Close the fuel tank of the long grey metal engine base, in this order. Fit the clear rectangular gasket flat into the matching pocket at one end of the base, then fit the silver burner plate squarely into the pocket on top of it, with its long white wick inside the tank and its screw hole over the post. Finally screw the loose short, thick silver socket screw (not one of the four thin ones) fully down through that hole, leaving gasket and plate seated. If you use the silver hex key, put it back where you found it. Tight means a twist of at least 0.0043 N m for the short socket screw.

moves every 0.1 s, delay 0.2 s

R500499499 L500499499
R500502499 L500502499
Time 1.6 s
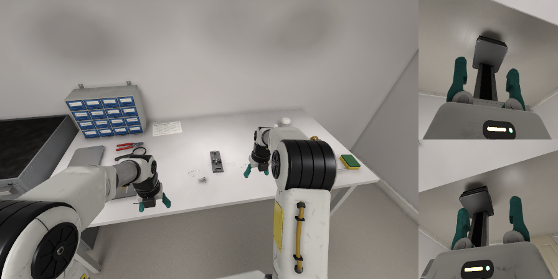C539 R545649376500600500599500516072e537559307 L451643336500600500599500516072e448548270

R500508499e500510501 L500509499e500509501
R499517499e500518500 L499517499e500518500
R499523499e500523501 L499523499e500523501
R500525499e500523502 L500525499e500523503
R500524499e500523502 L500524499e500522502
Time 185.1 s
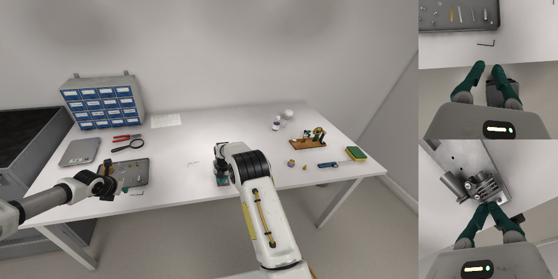C539 R512680393500600500592500460000e520585327 L412652361506587550599500488013e396571266

R501502499501557500500
R501502499500556500500
R501502499500557500500
R501502499500557500500
R501502499500557500500
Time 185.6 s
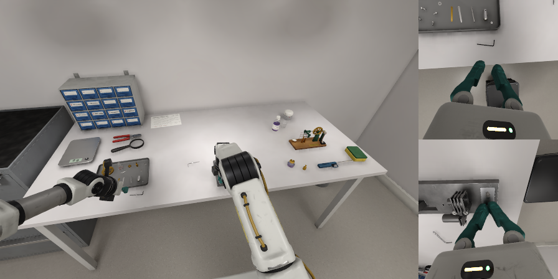C539 R512680392500600500515500401000e514586326 L412652360506587550599500488013e396571266

R501502500500557500500
R501502500501557500500
R501502500501557500500
R500502499500556500500
R500502500500554500500
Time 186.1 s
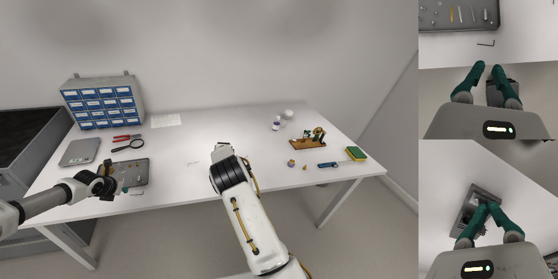C539 R512680393500600500425500434000e509588325 L412652361506587550599500488013e396571266

R500502500500535500500
R501502500500515500500
hold
hold
R501499499e503498500
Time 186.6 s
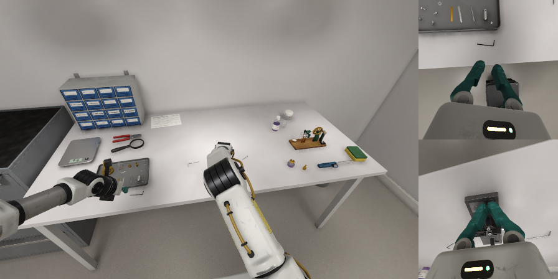C539 R512680393500600499402499480000e507590324 L412652361506587550599500488013e396571266

R501497499501497500500e505495500
R500497499500478500500
R500497500500458500500
R501498500500447500500
R501499499500446500500
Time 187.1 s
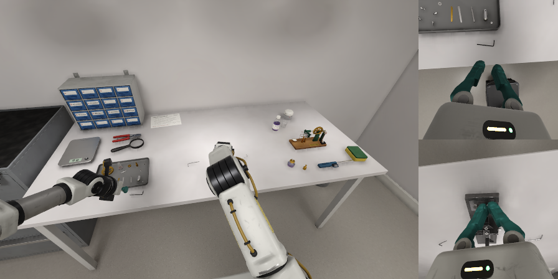C539 R512679392500600499413500451000e509588324 L412651360506587550599500488013e396571265

R501499499500445500500
R501499499500445500500
R501499499500445500500
R501500499500445500500
R501499499500445501500
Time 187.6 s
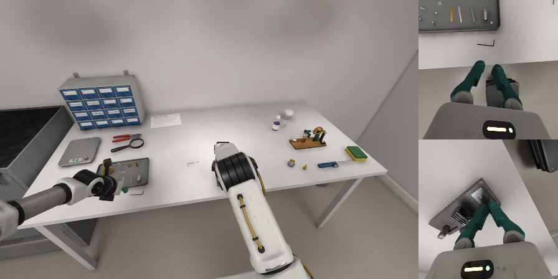C539 R512679392501600500493500400000e515585325 L412651360506587550599500488013e396571265

R501499500500445501500
R501499500500445500500
R500499499500445500500
R501499499500445500500
R501500499500445500500
